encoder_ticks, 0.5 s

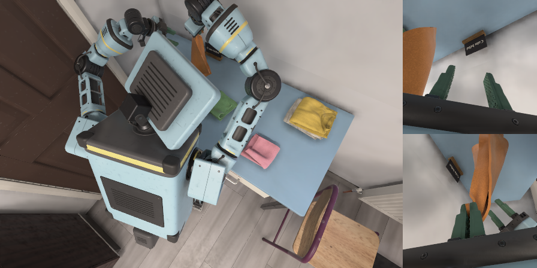R joints 152 21 -74 78 96 -94 0, 573 -59 1207, 46 25 -85, -81 51 -29, 3. L joints 132 36 -70 91 87 -73 -9, 635 107 1088, 51 -45 -73, 83 48 28, 50. Torso joints 322. Base. Camera -52 -324 1746, 34 21 -92, 30 -95 -10
3781,2284,1205,2932,3135,980,2046,3,3547,2454,1246,3085,3035,1215,1950,50,322,0,0,2048

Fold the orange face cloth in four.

3803,2314,1177,2958,3123,979,2180,5,3561,2414,1218,3078,2994,1250,2025,49,321,0,0,2048
